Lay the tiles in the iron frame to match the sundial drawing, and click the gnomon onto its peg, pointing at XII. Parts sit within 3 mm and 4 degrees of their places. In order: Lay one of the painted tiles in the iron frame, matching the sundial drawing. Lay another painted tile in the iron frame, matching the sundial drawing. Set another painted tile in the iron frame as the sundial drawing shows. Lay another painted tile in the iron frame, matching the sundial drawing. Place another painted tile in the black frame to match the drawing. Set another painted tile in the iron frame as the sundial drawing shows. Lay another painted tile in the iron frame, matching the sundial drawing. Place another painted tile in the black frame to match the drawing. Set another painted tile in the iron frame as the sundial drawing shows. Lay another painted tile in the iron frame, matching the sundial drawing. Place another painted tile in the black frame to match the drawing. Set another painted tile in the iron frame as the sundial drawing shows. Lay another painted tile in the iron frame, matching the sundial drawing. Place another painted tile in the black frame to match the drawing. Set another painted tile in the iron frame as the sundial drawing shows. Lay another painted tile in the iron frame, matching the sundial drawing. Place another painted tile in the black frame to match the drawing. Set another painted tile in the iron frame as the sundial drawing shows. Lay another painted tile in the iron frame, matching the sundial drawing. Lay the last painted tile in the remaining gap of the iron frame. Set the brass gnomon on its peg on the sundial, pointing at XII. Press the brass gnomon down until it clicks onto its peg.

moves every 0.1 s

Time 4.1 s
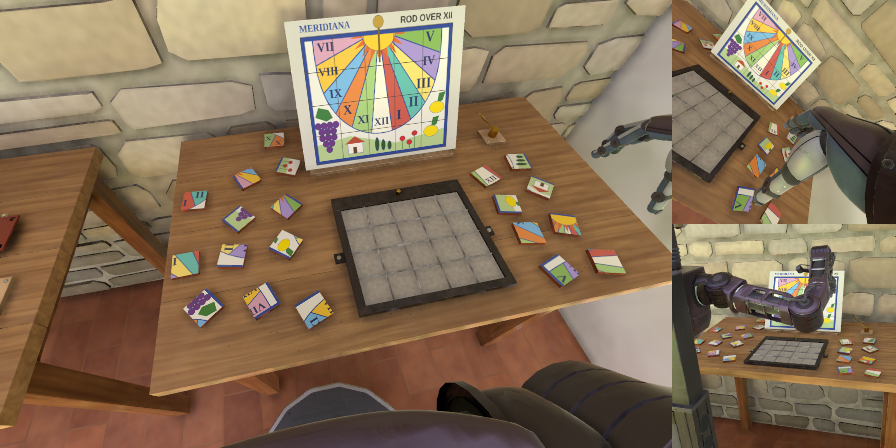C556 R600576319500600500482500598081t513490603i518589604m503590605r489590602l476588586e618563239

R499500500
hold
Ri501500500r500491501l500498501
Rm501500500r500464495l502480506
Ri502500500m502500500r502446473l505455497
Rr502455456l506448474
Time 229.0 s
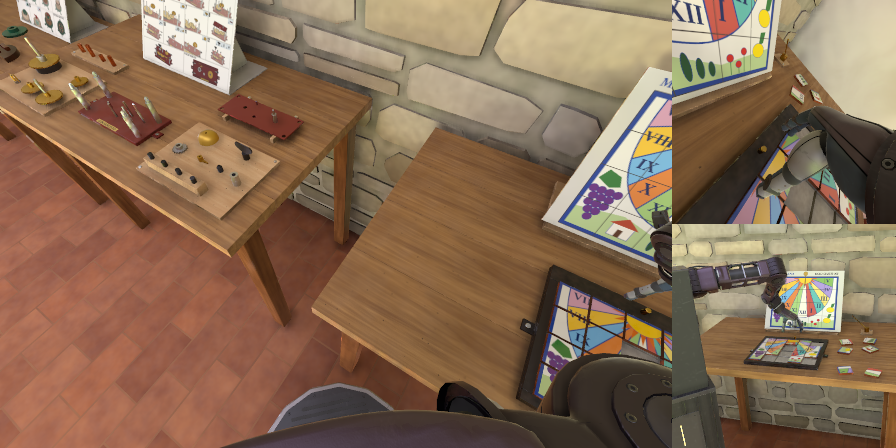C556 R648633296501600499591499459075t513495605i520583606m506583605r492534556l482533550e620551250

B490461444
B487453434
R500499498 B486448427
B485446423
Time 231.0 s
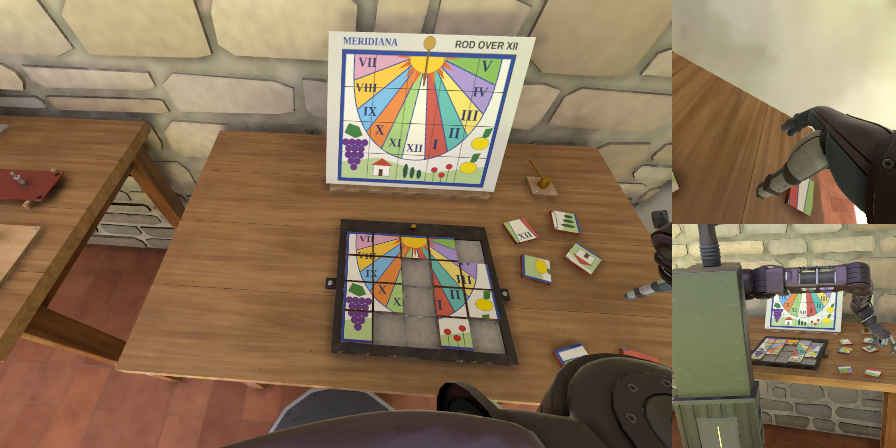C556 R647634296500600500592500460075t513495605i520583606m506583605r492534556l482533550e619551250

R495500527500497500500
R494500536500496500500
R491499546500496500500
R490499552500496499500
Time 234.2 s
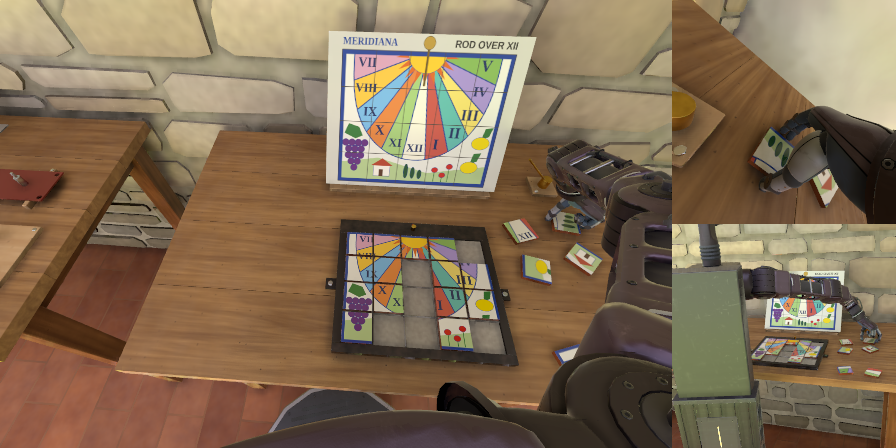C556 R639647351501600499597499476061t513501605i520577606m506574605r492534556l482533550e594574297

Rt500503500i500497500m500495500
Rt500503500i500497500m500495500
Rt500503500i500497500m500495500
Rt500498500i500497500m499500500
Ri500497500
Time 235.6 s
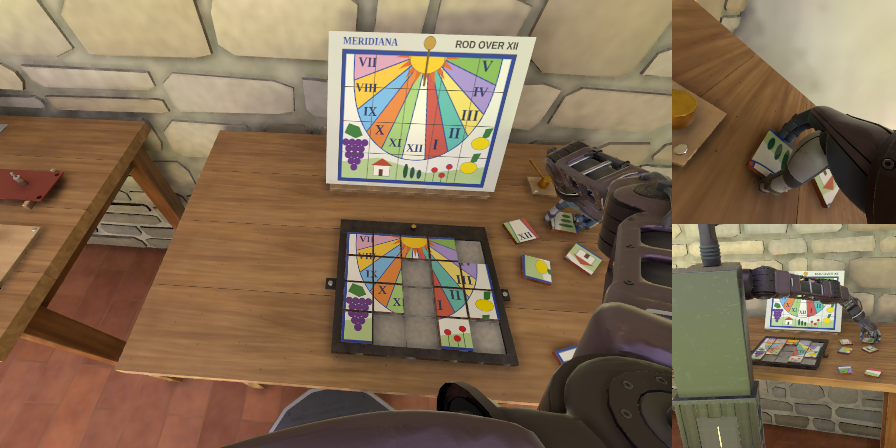C556 R639648351501600499597499476055t513500605i520567605m505569605r492534555l482533550e594574298

Ri499494500l501501498
Rt501511500i499492499m500494499r500500498l501501498
Rr500500498
R499498499m500495499r500500498l500500498
R499490499t501510500i500494499m500497499r500500498l500500498
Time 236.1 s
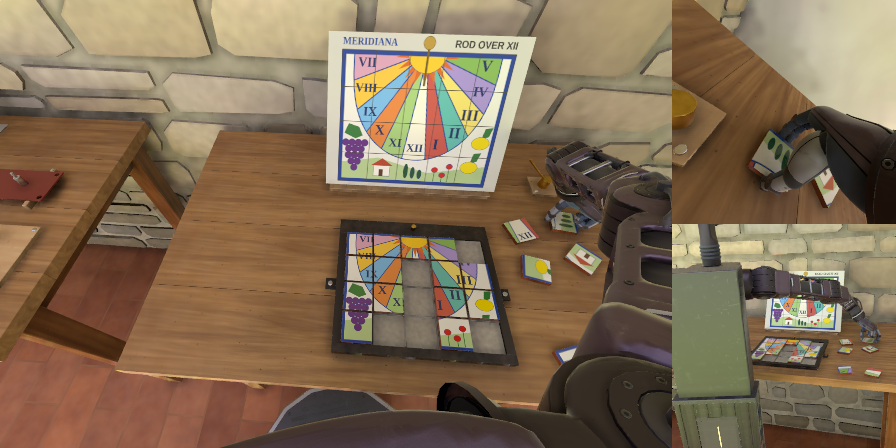C556 R639647351501600499597499477052t513502605i520566605m506566605r492534551l482533546e594574298

R499481499i500495500r500500498
R497473497500498500500t501509501r500500498l500500498
R495471496500495500500m499498500r500500498
R493473494500490501500t500508500r500501498l500501499
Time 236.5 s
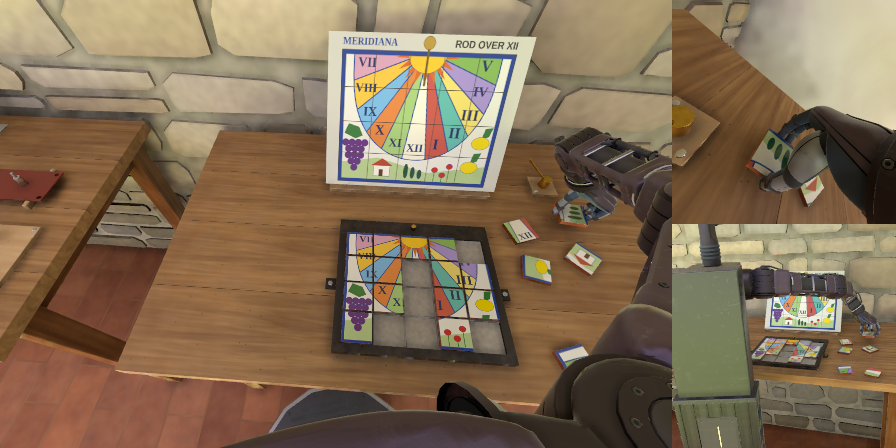C556 R638638350501600499598499481052t513502605i520566605m505567605r492534549l482533544e600568294

R490479493501486501500l500501499
R487487491501483501500i499495499
R485494489500480500500
R485498489500479500500
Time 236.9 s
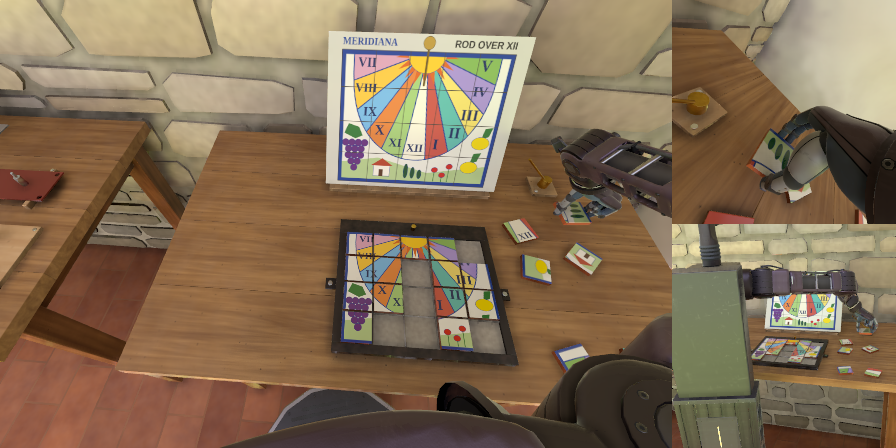C556 R633634347501600500600499504052t512502604i520566605m505567605r492535548l482534543e608563284

R485500489500479501500t501507501r499501500
R485500490500479501500
R485500490499479500500
R485499490500478500500
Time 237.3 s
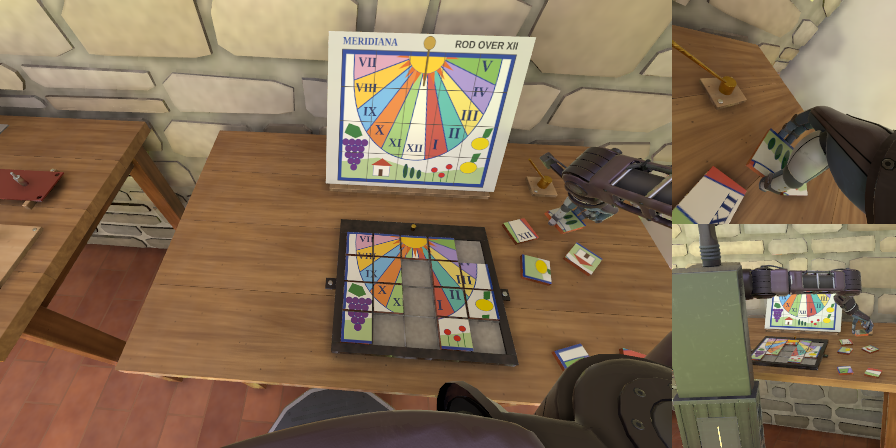C556 R628634344501600500595499532053t513501605i520566605m505567605r491535548l482534543e612560276

R485499490500479501500
R485499489500479501500
R484499489500479500500
R484499490500478500500
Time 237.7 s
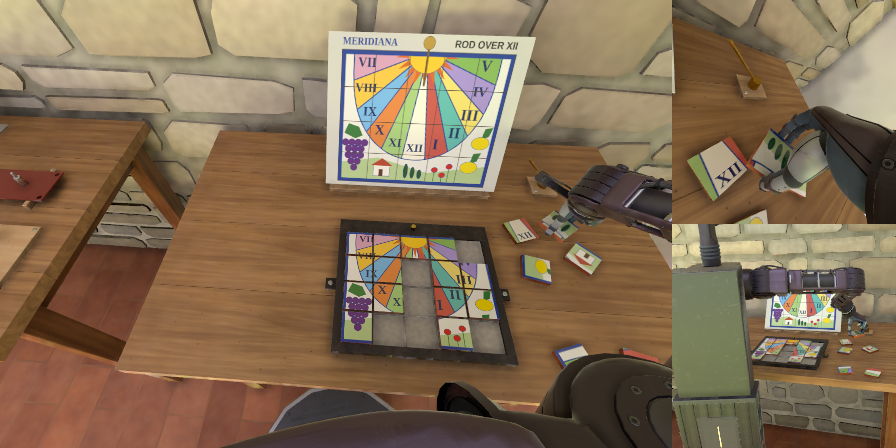C556 R622634340500600500582499557053t513501605i520566605m505567605r491536548l482534543e615558268

R485499490500478500500
R485500490500479500500
R485500490500479500500t499508500m501498500
R484499490500479501500
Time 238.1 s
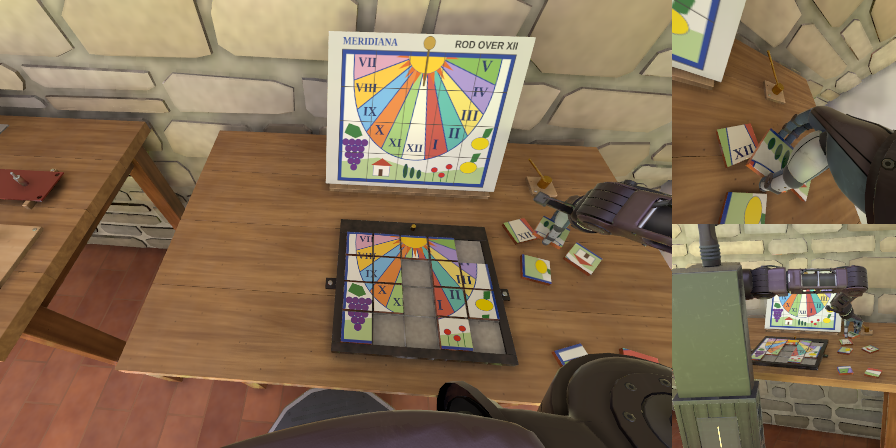C556 R616634336501600500563499578052t512502605i520566605m505567605r491536548l482534543e617555262

R485499490500478501500
R485499490500479500500
R485500490500479500500
R484500490500479500500e503498488
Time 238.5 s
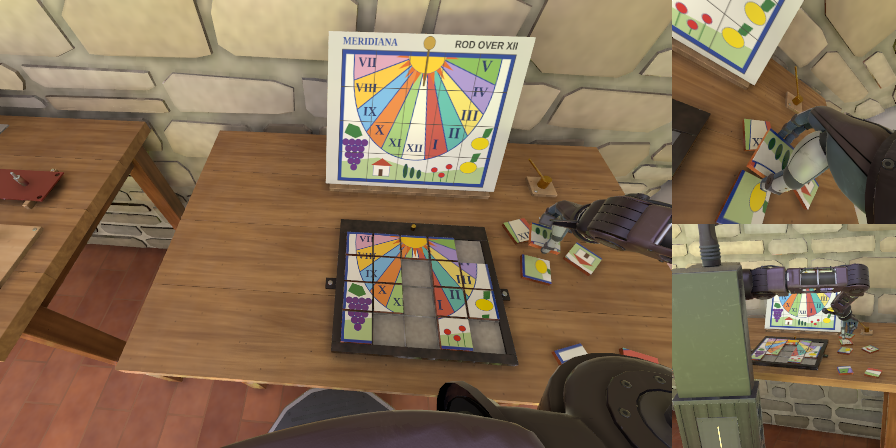C556 R611634333500600501538499592052t511502605i520566605m506567605r491536548l482534543e618553257

R485500490500478501500t502507500e503497487
R485499491500478501500e502497489
R485499491500478500500
R484499490500479500500
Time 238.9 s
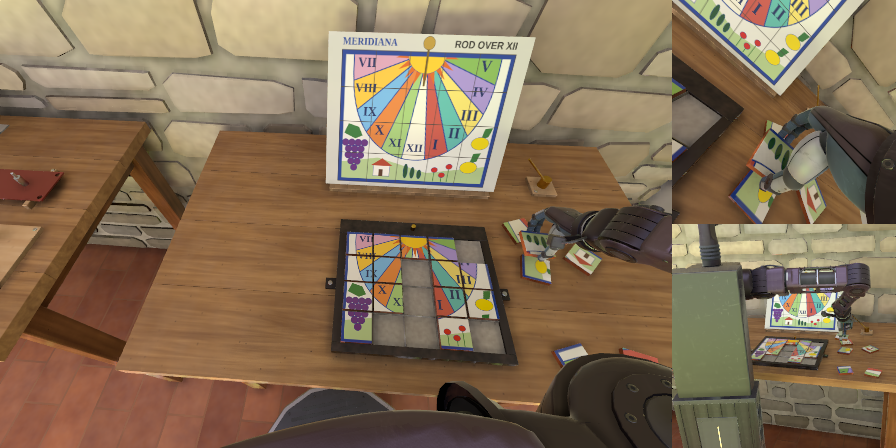C556 R605634329500600501510499599052t513502604i520566605m506567605r491536548l482534543e619552253

R485499490500479500500
R484499490500479500500
R484500491500479500500
R484500491500479500500
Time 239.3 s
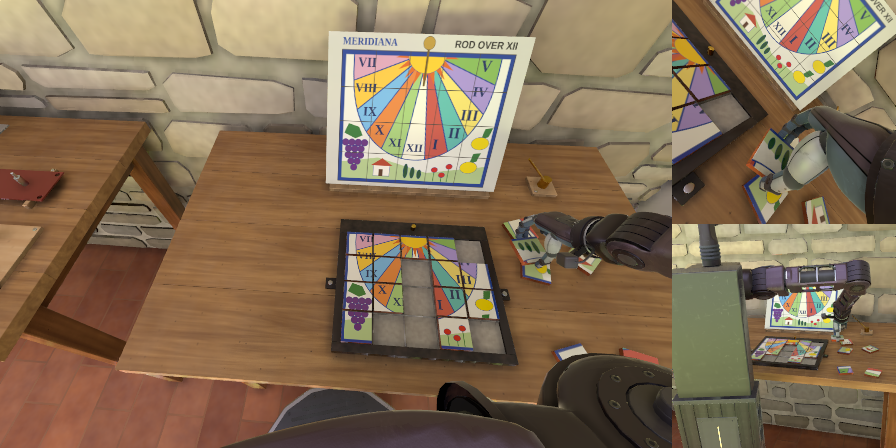C556 R600634326500600501483499598052t513502604i520566605m506567605r491536548l482534543e619549252

R485500490500479500500
R484500490500478500500
R484500490499478500500e500499501
R483500490499478500500
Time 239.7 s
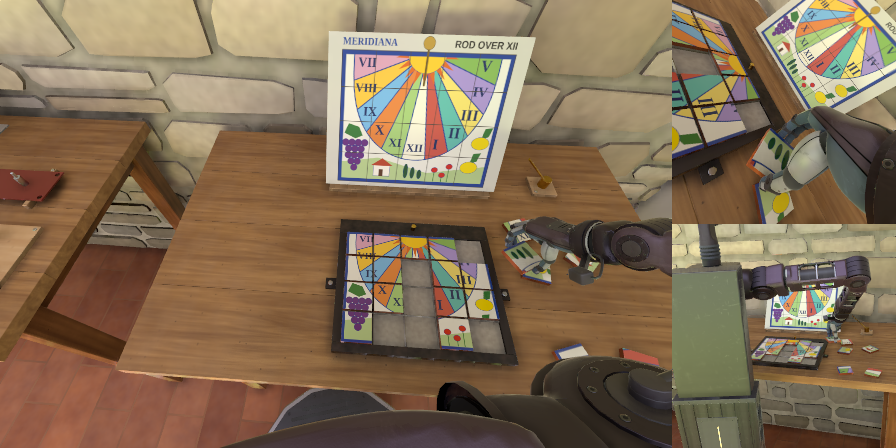C556 R595634322500600500456500590052t513502604i520566605m506567605r491536548l482534543e618547253

R483499491500479500500
R488499494500486500500
hold
hold
